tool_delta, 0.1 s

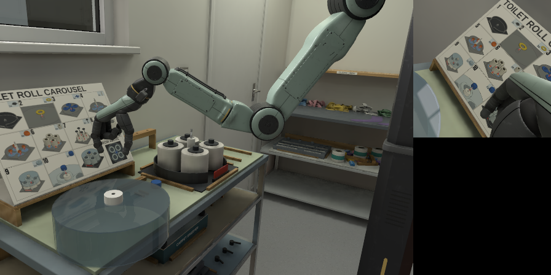R -260 297 882, 0 100 0, -99 0 11, 35, tips 19 19 148, 20 94 150, 8 52 89, -13 48 80. Base. Camera 1342, 1 27 96, 100 -5 0

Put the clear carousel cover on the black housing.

R501498499500500500501t500500500i499501500m500500499r500500500 B472500500
